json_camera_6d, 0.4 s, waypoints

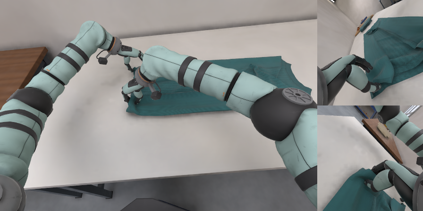R -84 -12 550, 8 57 82, -99 -5 13, 0, tips 14 37 102, 19 49 105, 4 49 105. L -88 -160 645, 18 55 82, -96 29 2, 42, tips 12 -12 104, 18 -67 105, 3 -67 105. Base. Head 18 42. Camera 1268, -7 -58 -81
{"right": {"position": [-0.084, -0.012, 0.550], "rotation": [-0.120, 0.818, -0.563, -0.990, -0.054, 0.132], "gripper": 0.000, "thumb": [0.014, 0.037, 0.102], "index": [0.019, 0.049, 0.105], "middle": [0.004, 0.049, 0.105]}, "left": {"position": [-0.088, -0.160, 0.645], "rotation": [0.230, 0.785, -0.575, -0.956, 0.292, 0.017], "gripper": 0.042, "thumb": [0.012, -0.012, 0.104], "index": [0.018, -0.067, 0.105], "middle": [0.003, -0.067, 0.105]}, "base": [0.000, 0.000, 0.000], "head": [0.315, 0.733]}

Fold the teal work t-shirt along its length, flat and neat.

{"right": {"position": [-0.085, -0.012, 0.550], "rotation": [-0.119, 0.818, -0.563, -0.990, -0.054, 0.132], "gripper": 0.000, "thumb": [0.016, 0.056, 0.091], "index": [0.017, 0.032, 0.096], "middle": [0.004, 0.041, 0.101]}, "left": {"position": [-0.080, -0.160, 0.648], "rotation": [0.230, 0.786, -0.574, -0.960, 0.281, 0.001], "gripper": 0.042, "thumb": [0.013, -0.012, 0.104], "index": [0.018, -0.067, 0.105], "middle": [0.004, -0.067, 0.105]}, "base": [0.000, 0.000, 0.000], "head": [0.315, 0.733]}
